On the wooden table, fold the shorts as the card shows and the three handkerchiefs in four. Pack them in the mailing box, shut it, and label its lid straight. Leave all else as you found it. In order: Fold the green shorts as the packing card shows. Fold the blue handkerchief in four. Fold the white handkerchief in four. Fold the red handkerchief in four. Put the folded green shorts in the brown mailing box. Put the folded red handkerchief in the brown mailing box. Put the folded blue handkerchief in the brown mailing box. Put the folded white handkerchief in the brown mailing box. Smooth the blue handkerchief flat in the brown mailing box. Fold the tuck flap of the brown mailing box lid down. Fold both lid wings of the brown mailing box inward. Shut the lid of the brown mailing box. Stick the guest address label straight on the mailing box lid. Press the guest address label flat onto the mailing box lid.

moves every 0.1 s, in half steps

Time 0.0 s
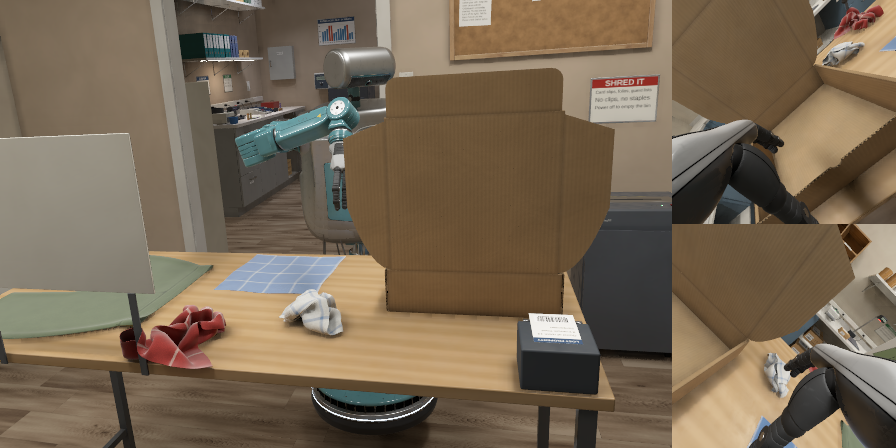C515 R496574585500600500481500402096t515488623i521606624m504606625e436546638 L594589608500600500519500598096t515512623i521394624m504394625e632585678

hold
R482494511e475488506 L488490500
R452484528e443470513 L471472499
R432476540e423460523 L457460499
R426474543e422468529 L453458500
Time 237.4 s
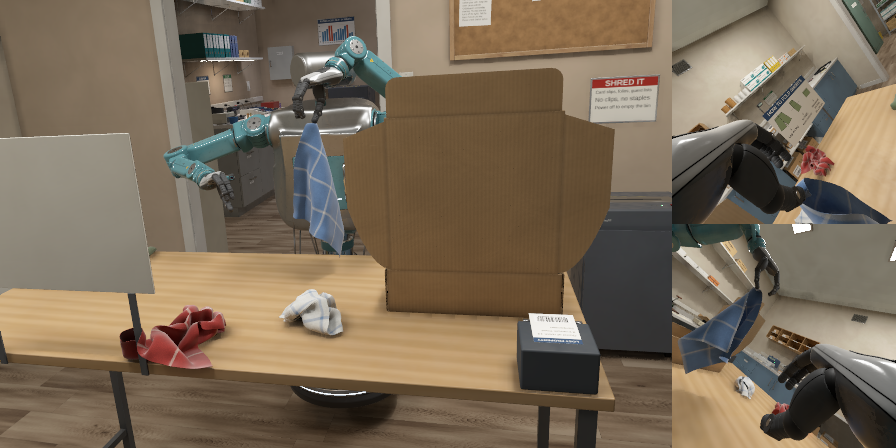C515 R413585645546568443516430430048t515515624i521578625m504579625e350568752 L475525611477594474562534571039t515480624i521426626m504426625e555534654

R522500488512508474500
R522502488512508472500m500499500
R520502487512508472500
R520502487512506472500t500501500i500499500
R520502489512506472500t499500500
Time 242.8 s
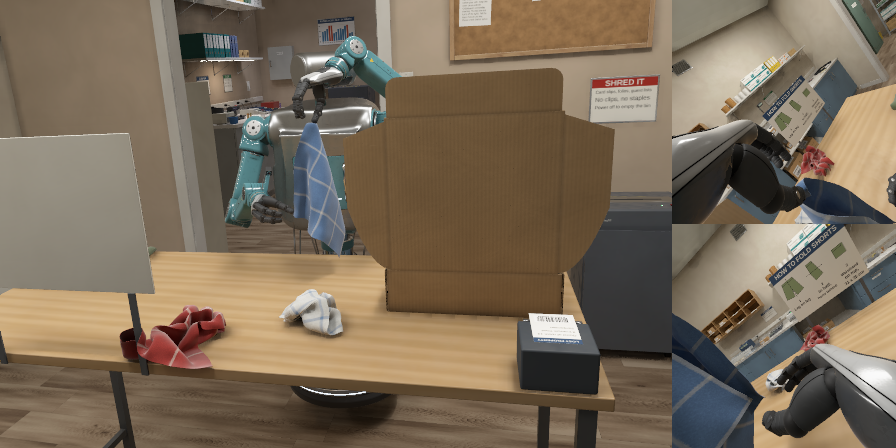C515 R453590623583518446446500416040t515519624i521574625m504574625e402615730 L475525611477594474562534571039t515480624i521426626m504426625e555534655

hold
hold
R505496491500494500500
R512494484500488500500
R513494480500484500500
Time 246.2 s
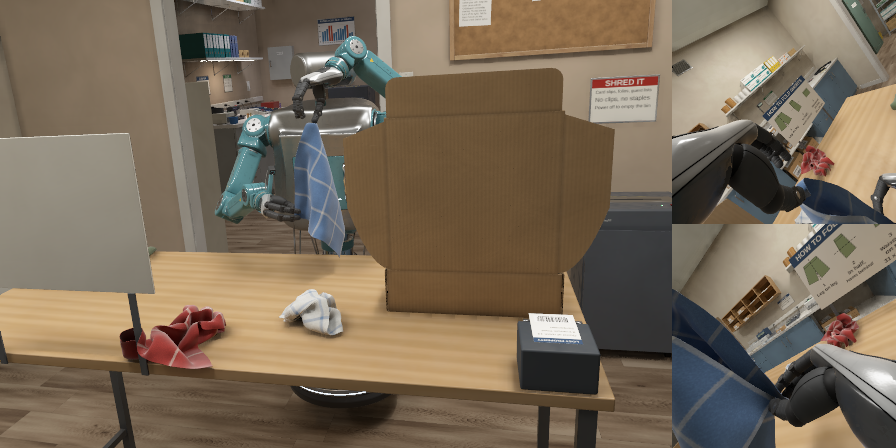C515 R463588615590517461461500408005t516537623i521555624m504559625e398606717 L475525611477594474562534571039t515480624i521426626m504426625e555534654

Rt501509497
Ri500496499
Rm500499500
Rm500499500
Rt501506498i499495498
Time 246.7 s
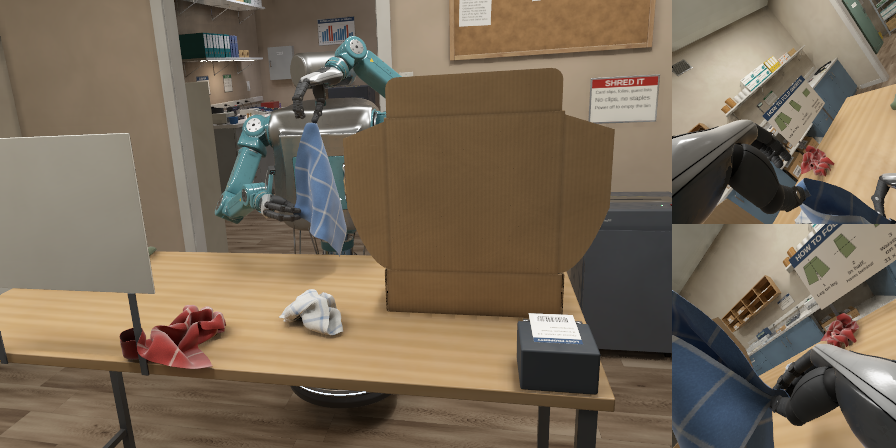C515 R463588615590517461461500408000t516539622i521553624m504556624e398606717 L475525611477594474562534571039t515480624i521426626m504426625e555534654

hold
Rm500499500
hold
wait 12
R486494502502498512500 L500506500
R473488507506496525500 L500512500502500498500
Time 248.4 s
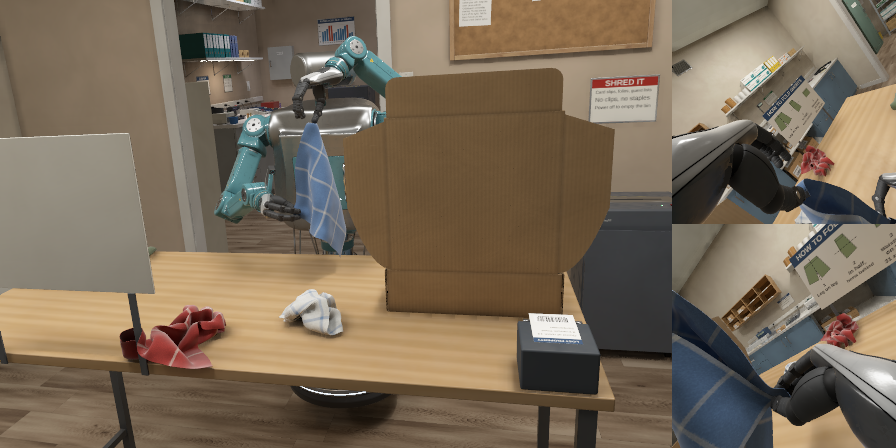C515 R462588615590520462461499408000t515539622i520553624m504555624e396605716 L475525611477594474562534571039t515480624i521426626m504426625e556534654

R467486509507496531500 L500516500
R469486509507496531500 L498516500502500498500
R469486509507496531500 L500516498502500498500
R469484507507494531500 L500516498504500497500
R467482509507494529500 L500516500504500497500
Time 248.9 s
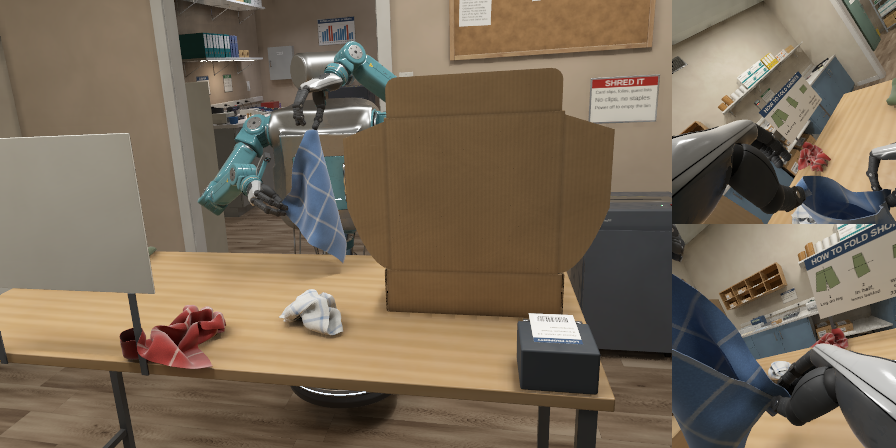C515 R454585618583545466465495407000t515539622i520553624m504555624e385595712 L475529611479595476562532571039t515480624i521426626m504426625e556536654

R465480510507496529500 L502516500504500497500
R463480510505496528500 L504516499504500497500
R463478510505496528500 L502518500504500497500
R463478510507496527500e470450489 L502518500504500497500
R463478508507496527500 L502518498503500495500
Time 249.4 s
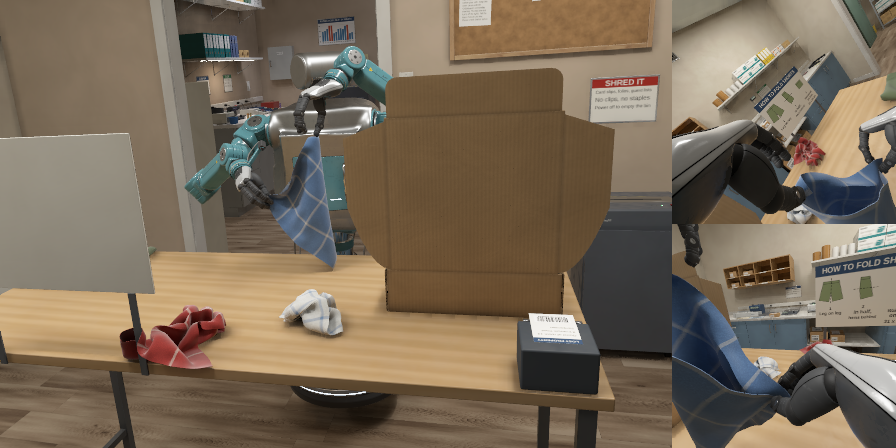C515 R444581620569566472470491405000t515539622i520553624m504555624e377583709 L476533611482596479563528572039t515480624i521426626m504426625e556538654

R463480508507496529500 L504518497503500495500
R465482510507496527500 L502516500504500497500
R477486506505498515500 L502510500
hold
R500500500
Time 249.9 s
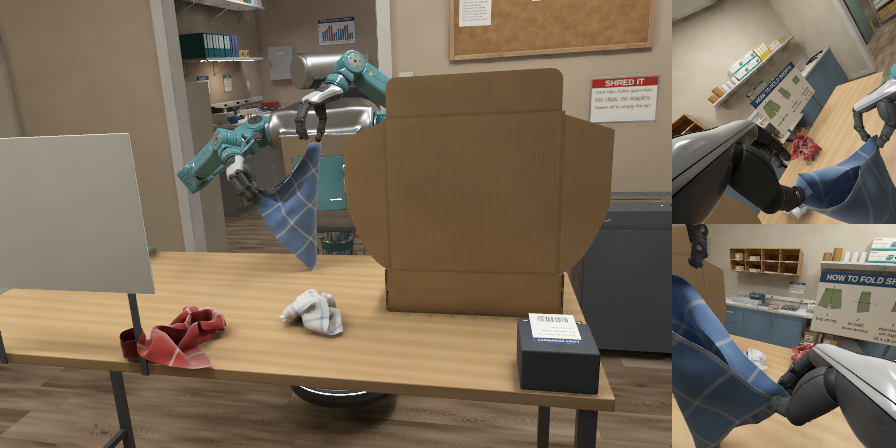C515 R436577623555580477475490404000t515539622i520553624m504555624e373575707 L476537611484597481564525573039t515480624i521426626m504426625e556539654

hold
hold
hold
hold
hold
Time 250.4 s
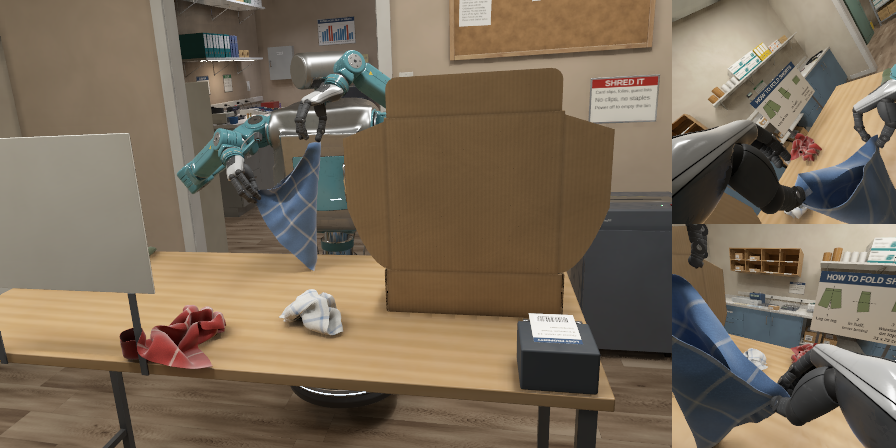C515 R436577623555580477475490404000t515539622i520553624m504555624e373575707 L476537611484597481564525573039t515480624i521426626m504426625e556539654

hold
hold
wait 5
R498498500500500502500
R492494501501498508500t501504499i500496499 L500502500
R486488502502498512500t501503499i500497499m500501500 L500506500502500498500
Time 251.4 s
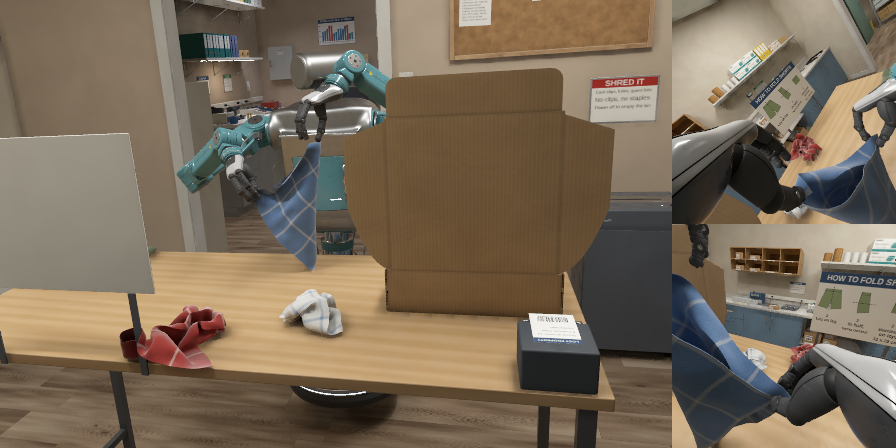C515 R435577623554581478475490404000t515539623i520553624m504555624e373574707 L476537611484597481564525573039t515480624i521426626m504426625e556539654

R483484505502498514500t500502500i500498500 L502508500
R483484505503498516500t500501500 L500506500
R483486505503498516500 L500506500502500500500
R483484505505498515500m500500501 L500508500
R483484505505498515500t500501500 L502508500502500498500
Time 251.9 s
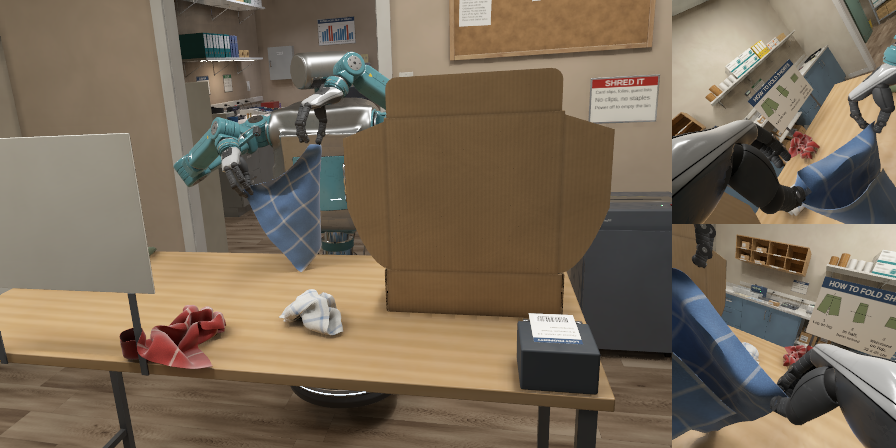C515 R430573624542589481479489403001t515539623i521553625m504556624e372568706 L476539611485597483564523573039t515480624i521426626m504426625e556540654

R482484503502498514500 L502506500
R482486503502498514500 L502506500502500498500
R483486505505498515500 L500508500
R485484505504498513500 L500508498502500500500
R487482504502498512500 L502506498502500500500
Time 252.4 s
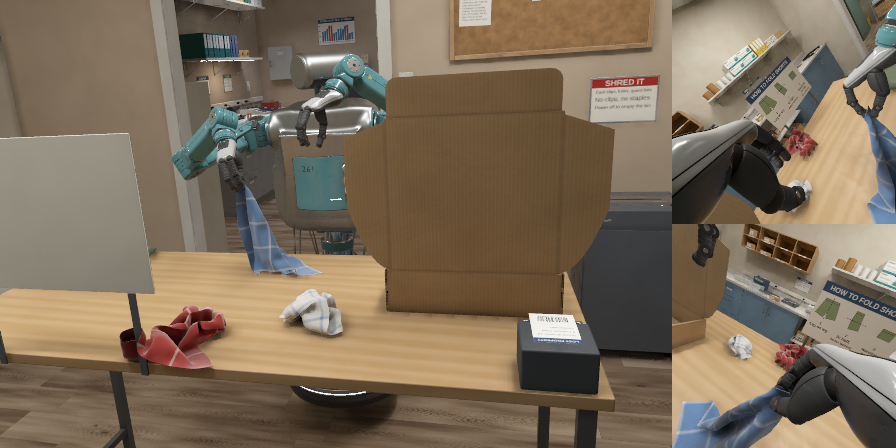C515 R425569625531594484482490402001t515539623i521553625m504556625e371563704 L477541611486598484564521574039t515480624i521426626m504426625e556540654

R486482502502498512500 L502506500
R486482502502498512500 L502506500502500498500
R486482502502500510500 L502506500
R487484504502500510500 L500506500
R487484504504498512500 L500508500502500500500
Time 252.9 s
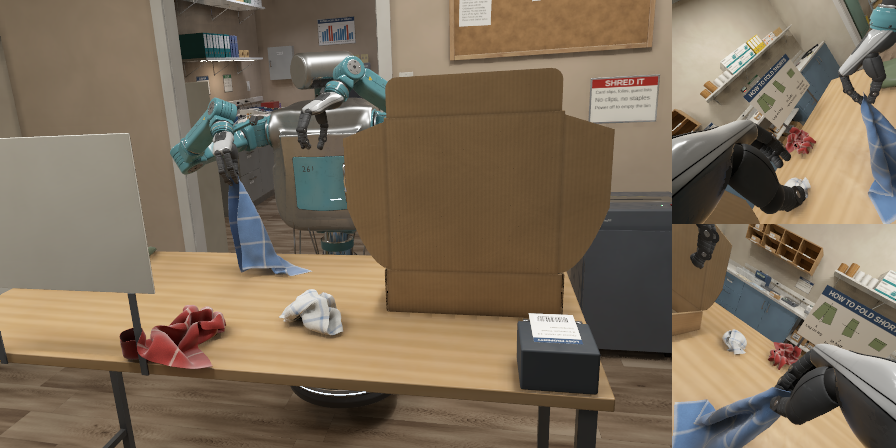C515 R422565626522596486484489402001t515539623i521553625m504556625e371558703 L477543611488598485565519574039t515480624i521426626m504426625e556541654

R486484502504498512500 L502508500
R486482502502498512500 L502508500502500498500
R488484504502498510500 L500506500
R492490503501500506500 L500504500
hold
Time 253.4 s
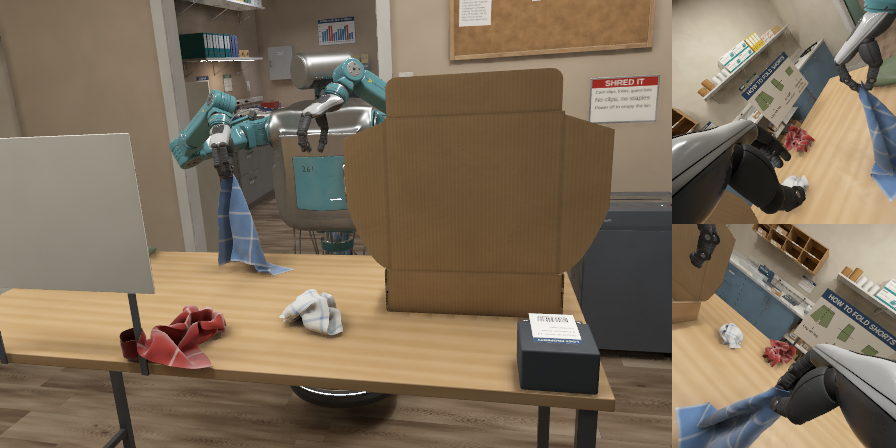C515 R418561627513598488486490401001t515539623i521553625m504556625e371554702 L477544611489598486565518574039t515480624i521426626m504426625e556542654

hold
hold
hold
hold
hold
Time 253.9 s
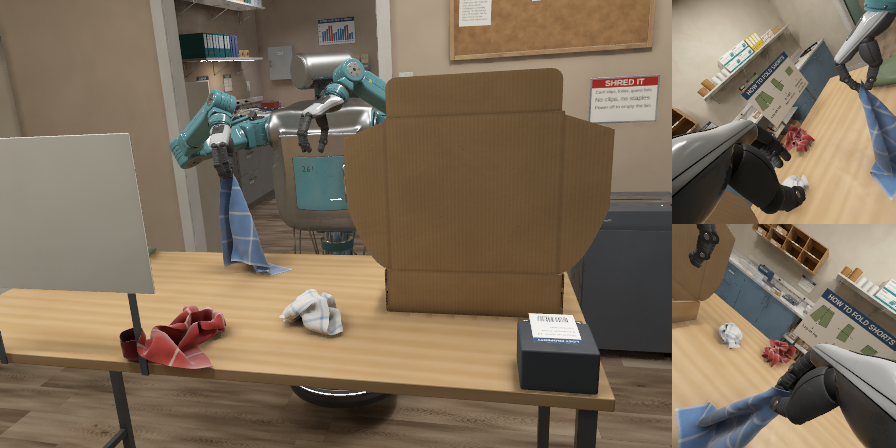C515 R418561627513599488486490401001t515539623i521553625m504556625e371553702 L477545611489598486565518574039t515480624i521426626m504426625e557542654

hold
hold
hold
hold
hold
